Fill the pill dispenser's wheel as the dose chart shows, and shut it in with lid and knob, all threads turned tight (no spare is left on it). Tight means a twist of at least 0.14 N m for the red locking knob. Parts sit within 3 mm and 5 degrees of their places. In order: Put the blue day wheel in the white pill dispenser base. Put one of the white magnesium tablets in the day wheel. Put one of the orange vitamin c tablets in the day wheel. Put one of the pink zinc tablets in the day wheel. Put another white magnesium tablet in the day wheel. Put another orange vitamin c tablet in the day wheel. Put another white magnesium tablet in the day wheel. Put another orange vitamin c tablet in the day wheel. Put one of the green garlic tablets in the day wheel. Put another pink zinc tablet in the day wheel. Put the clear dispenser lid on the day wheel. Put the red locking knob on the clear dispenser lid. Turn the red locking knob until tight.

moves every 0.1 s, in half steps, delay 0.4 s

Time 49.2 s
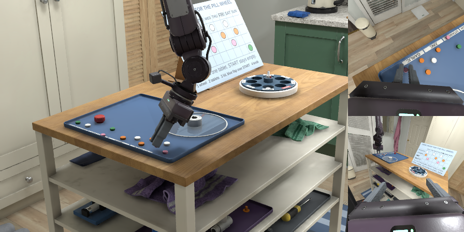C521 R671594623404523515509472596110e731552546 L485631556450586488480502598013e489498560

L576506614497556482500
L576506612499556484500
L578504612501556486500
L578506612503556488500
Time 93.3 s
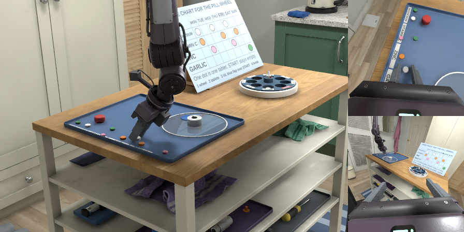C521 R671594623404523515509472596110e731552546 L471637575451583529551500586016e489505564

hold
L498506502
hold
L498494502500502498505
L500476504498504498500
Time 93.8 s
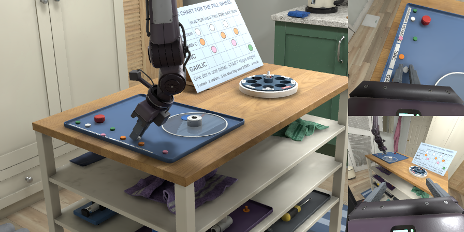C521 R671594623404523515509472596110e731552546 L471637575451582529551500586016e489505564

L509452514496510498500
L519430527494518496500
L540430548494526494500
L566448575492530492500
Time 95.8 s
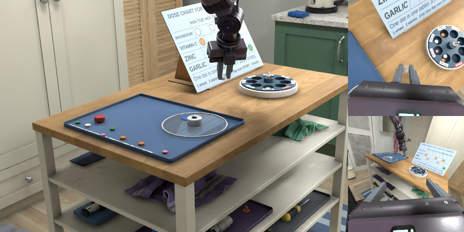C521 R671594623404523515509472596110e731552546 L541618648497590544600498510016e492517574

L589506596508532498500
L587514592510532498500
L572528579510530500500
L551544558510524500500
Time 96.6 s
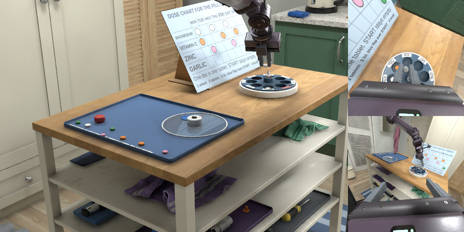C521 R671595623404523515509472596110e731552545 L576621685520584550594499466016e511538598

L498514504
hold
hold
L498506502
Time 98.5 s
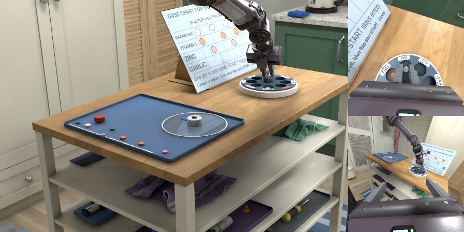C521 R671594623404523515509472596110e731552545 L578631687524582552591500458016e516543600

hold
L498504504500500500507
hold
hold
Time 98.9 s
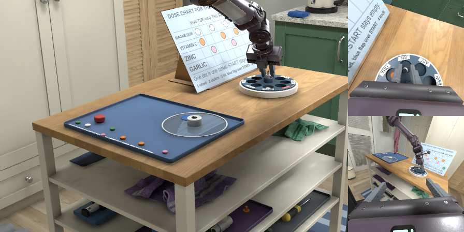C521 R671594623404523515509472596110e731552545 L578631687524583551591500458021e516543600

hold
hold
hold
hold
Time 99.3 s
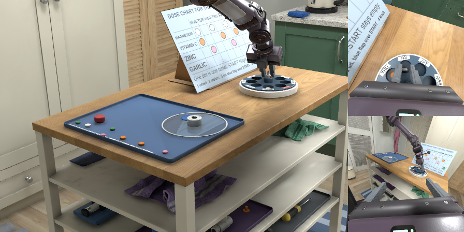C521 R671594623404523515509472596110e731552545 L578631687524583551591500458021e516543600

hold
hold
hold
hold
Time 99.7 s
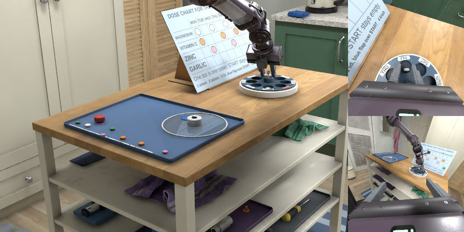C521 R671594623404523515509472596110e731552545 L578631687524582551591500458028e516543600

L500496500500498498495
L502490500502494498500
L500492500502494500500
L502500498502494500500
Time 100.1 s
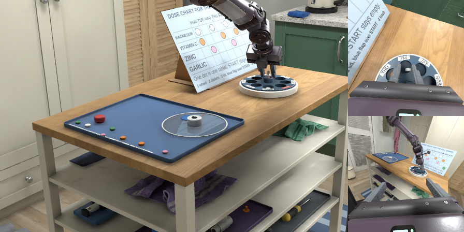C521 R671594623404523515509472596110e731552545 L578631687524582551591500458028e516543600

L502504500502494498495
L500506500
L498504502500498500495
hold
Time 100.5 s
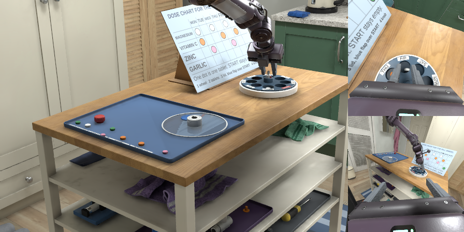C521 R671594623404523515509472596110e731552545 L579628687522582553592500461023e515542599

L500504502500500500496
hold
L498506504500500500497
L498506504
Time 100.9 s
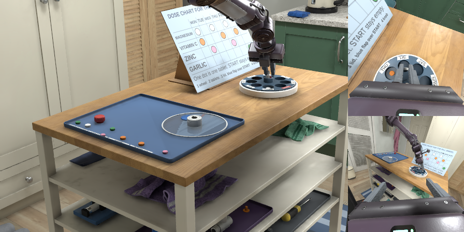C521 R671594623404523515509472596110e731552545 L579628686521581555593500464013e515543599

hold
L498510504
L498514504
L500516504500500498500
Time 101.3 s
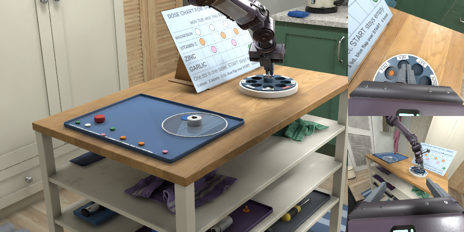C521 R671594623404523515509472596110e731552545 L579628686521581555593500464001e515543599

L500516504
L500512508
L501506514
L503506516
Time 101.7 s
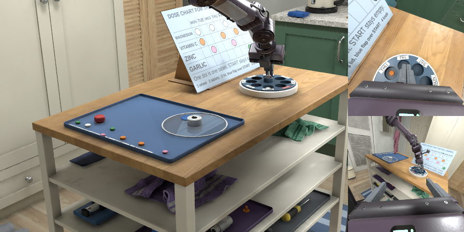C521 R671594623404523515509472596110e731552545 L579630686521581555593500464001e516543599

L503508514
L500506510
L498502506
L492496506
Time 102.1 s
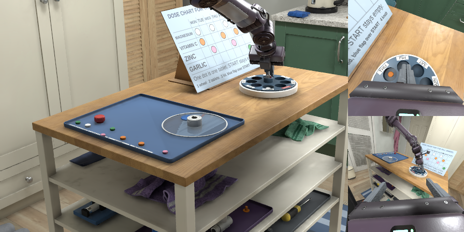C521 R671594623404523515509472596110e731552545 L580631688522581555593500464001e517544600

L486492509
L490496508
L496502506500500500540
L498506504500500500540
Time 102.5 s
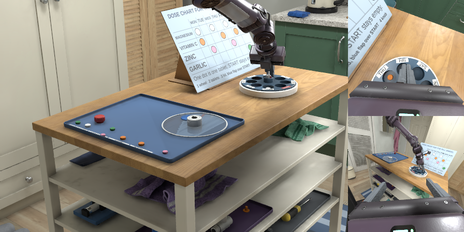C521 R671595623404523515509472596110e731552545 L580631689522581555593500464001e518544600

L500506502500500500540
L498506502498500500540
L498504504498500500536
L498504504
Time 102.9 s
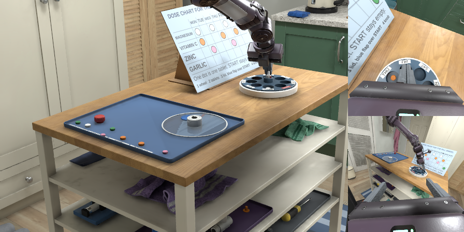C521 R671595623404523515509472596110e731552545 L579629690521581555593500464001e517543600

hold
hold
hold
hold
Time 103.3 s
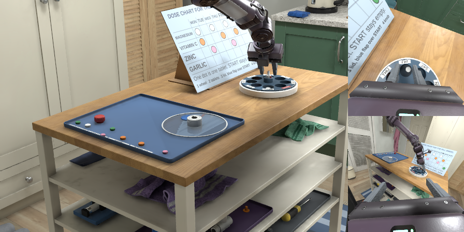C521 R671594623404523515509472596110e731552545 L579629690521581554593500464041e517543600

L500504504508510496470
L504504506516520493500
L504508506518524491500
L502510508518524491500
L500510506514516493500
hold
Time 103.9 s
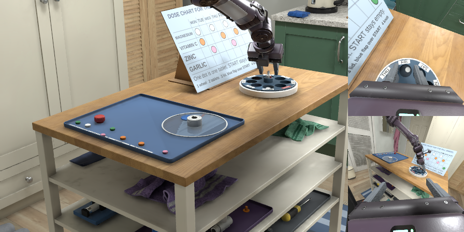C521 R671595623404523515509472596110e731552545 L579629690526578556591500459042e516543599

hold
L500504502500500500488
hold
L498506504
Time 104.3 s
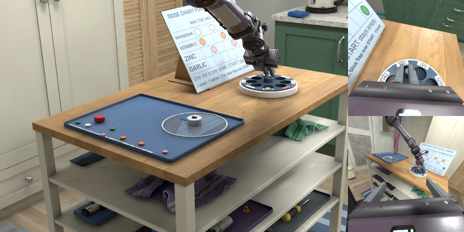C521 R671594623404523515509472596110e731552545 L580630690538570560585500447012e515544597

hold
L498506504
L498512502
L498518502
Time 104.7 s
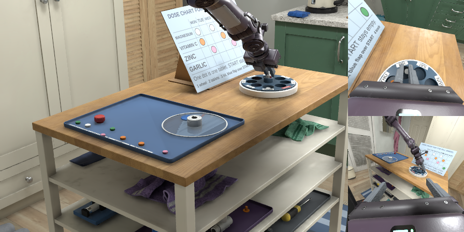C521 R671594623404523515509472596110e731552545 L580630690538570560585500447002e515544597

L498522504
L498520504
L494514500
L490512494
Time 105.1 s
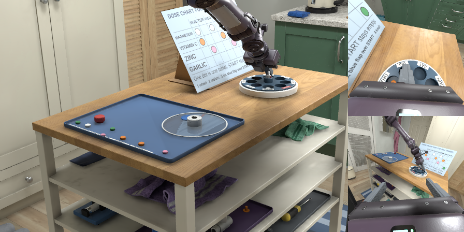C521 R671594623404523515509472596110e731552545 L580631690538570560585500447000e515544597

L486512493
L488512495
L492510498
L494508502
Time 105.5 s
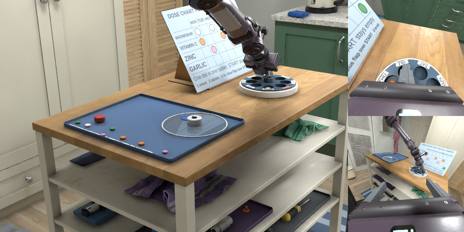C521 R671594623404523515509472596110e731552545 L580632690538570561585500447000e515545597

L498494504498500502500
L500484502496500502500
L504486502488500507500
L506494502481500511529
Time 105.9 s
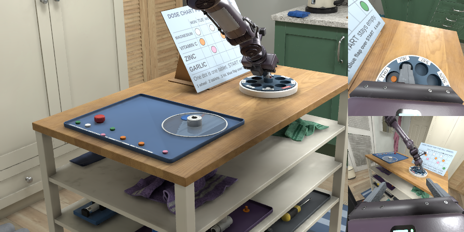C521 R671594623404523515509472596110e731552546 L578633688538570561585500447000e515544596

L504500504484500509500
hold
hold
hold
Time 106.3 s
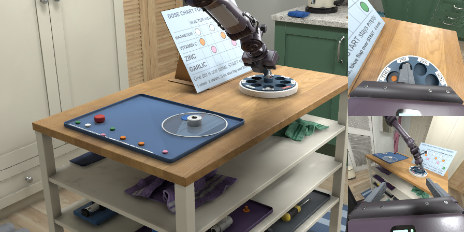C521 R671594623404523515509472596110e731552545 L579630688535575556585500447000e514542599

hold
hold
hold
hold
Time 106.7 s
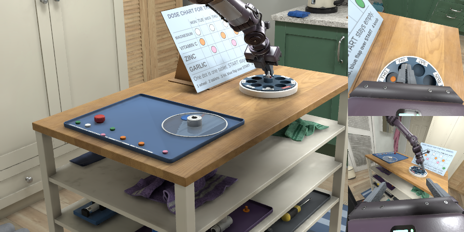C521 R671595623404523515509472596110e731552545 L579630688533579552585500447017e515542600

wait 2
L500504508506500498483
L503502514512500493500
L503506516514500491500
L501510516512500491500
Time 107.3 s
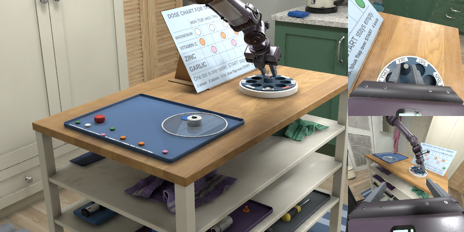C521 R671594623404523515509472596110e731552545 L579630688533579552585500447029e515542600

L500510510508500496500
hold
hold
L496506502500500500488
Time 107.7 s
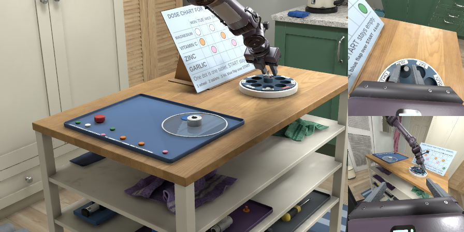C521 R671594623404523515509472596110e731552545 L580630690536573558585500447020e515543598

hold
L498504504
hold
L498506504
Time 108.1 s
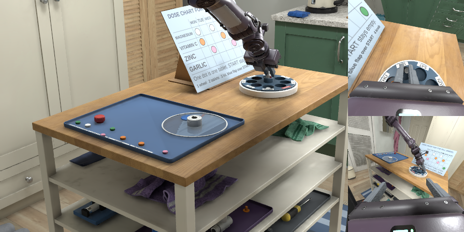C521 R671594623404523515509472596110e731552545 L580630691537571560585501447006e515544598

L498512504
L498520502
L498522502
L498520502
L494514498
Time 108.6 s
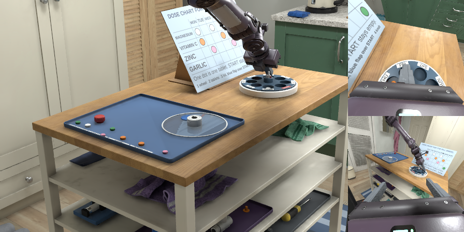C521 R671594623404523515509472596110e731552545 L580630691537571560585501447000e515544598

L490514492
L487514489
L487514487
L490516490
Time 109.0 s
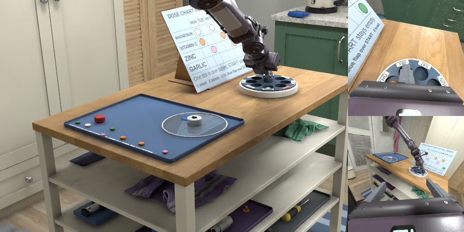C521 R671594623404523515509472596110e731552545 L580632691537570561585501447000e516545598

L494510500
L498494504
L500484504496500502500
L504486506488500507500
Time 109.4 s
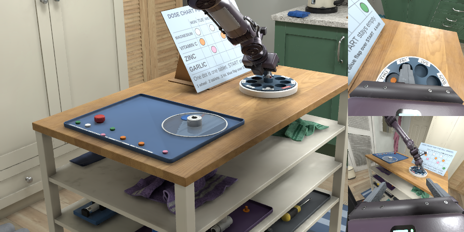C521 R671595623404523515509472596110e731552546 L578633688537570560585501447000e515544596

L508494506481500511529
L506498506484500509500
L500502506
hold
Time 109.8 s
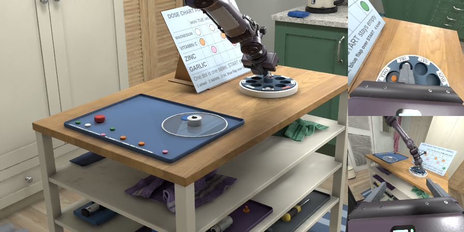C521 R671595623404523515509472596110e731552546 L578631688537571559585501447000e514543596

hold
hold
hold
hold
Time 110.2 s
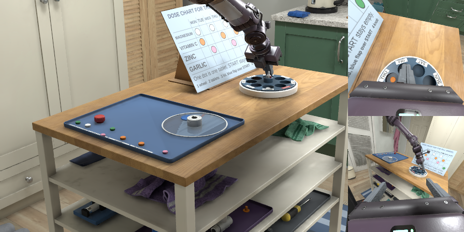C521 R671595623404523515509472596110e731552545 L580630689532579552585500447007e515542600

hold
hold
L498504508506500498483
L499502512512500493500
L501506514514500491500
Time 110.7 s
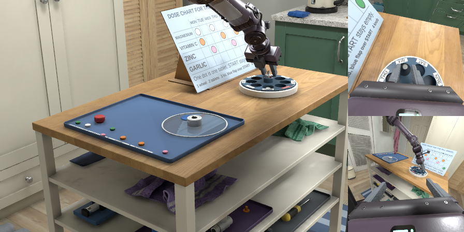C521 R671594623404523515509472596110e731552545 L579630689532579552585500447029e515542600

L501508514512500491500
L500508510508500494500
hold
hold
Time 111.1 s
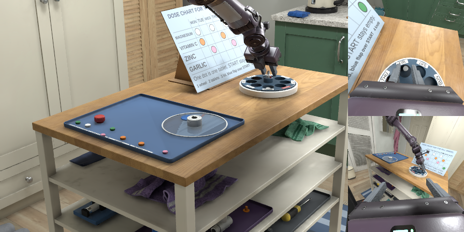C521 R671594623404523515509472596110e731552545 L580629690535574558585501447028e515543599

L498506504500500500488
hold
hold
hold
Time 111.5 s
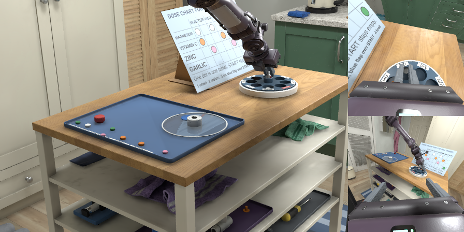C521 R671594623404523515509472596110e731552545 L580630691537571560585500447012e515544598

hold
L498512502
L498520502
L498524504
L498520504
L494514496
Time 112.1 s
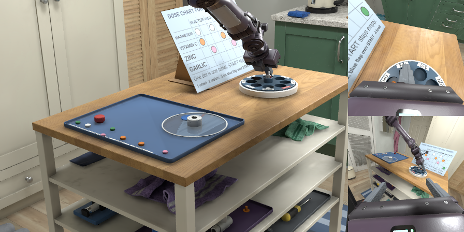C521 R671594623404523515509472596110e731552545 L580630691537571560585500447000e515544598

L492514490
L489514487
L489514487
L492514490
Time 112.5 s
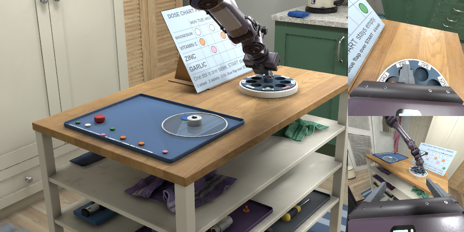C521 R671594623404523515509472596110e731552545 L580632691537570561585500447000e516545598

L494512496
L496502498
L498492500494502502500
L502488508486500509500
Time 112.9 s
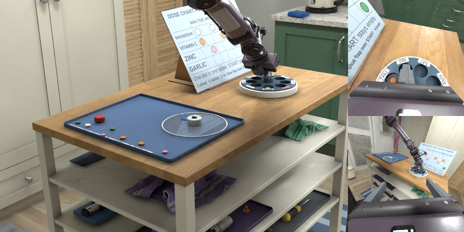C521 R671594623404523515509472596110e731552546 L579632689538570561585500447000e514544596

L504494508481500513529
L504498506486500509500
hold
hold
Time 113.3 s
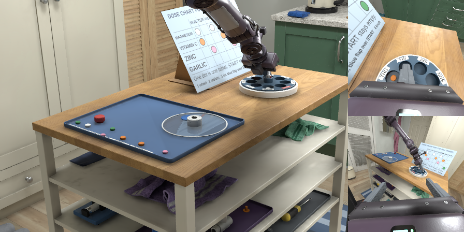C521 R671594623404523515509472596110e731552546 L578631688537572558585500447000e514543597

R496502502
hold
hold
hold
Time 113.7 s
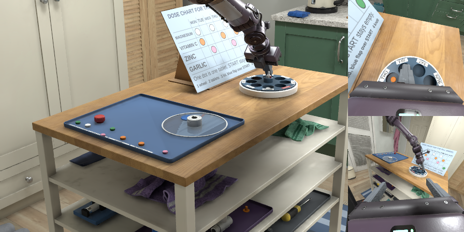C521 R671595623404523515509472596110e731552545 L579630689532579553585500447001e515542600

hold
hold
L498504508504500498483
L501502512510500494500
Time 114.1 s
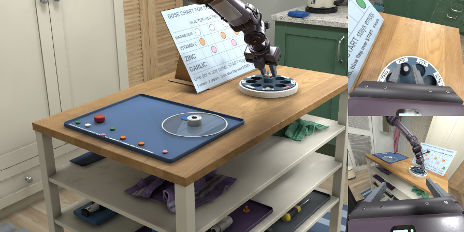C521 R671594623404523515509472596110e731552545 L579630689532579553585500447029e515542600

L501506514512500491500
L501508512512502491500
L500508508508502494500
hold
hold
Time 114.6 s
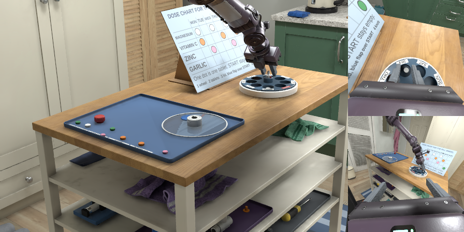C521 R671594623404523515509472596110e731552545 L579629690534576555585501447026e515542599

L498506504500500500488
hold
L498506502
hold
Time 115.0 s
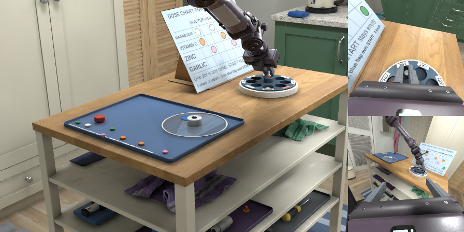C521 R671594623404523515509472596110e731552545 L580630691538571560584500446012e515543598

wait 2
L498506504
L498512504
L498520504
L498522502
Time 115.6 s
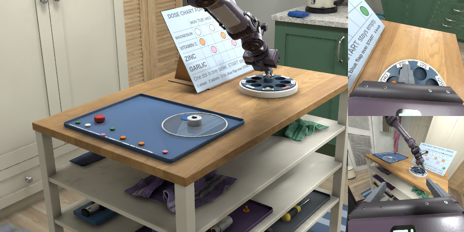C521 R671594623404523515509472596110e731552545 L580630691538571559584500446000e515543598

L498520502
L494514500
L492514494
L490514492
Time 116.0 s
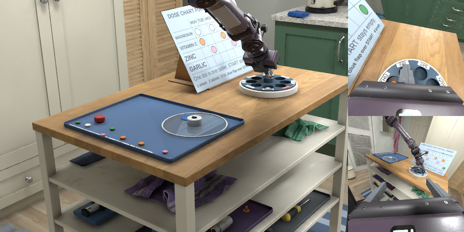C521 R671594623404523515509472596110e731552545 L580632691538571559584500446000e516544598

L490514492
L492514494
L494512496
L496502498
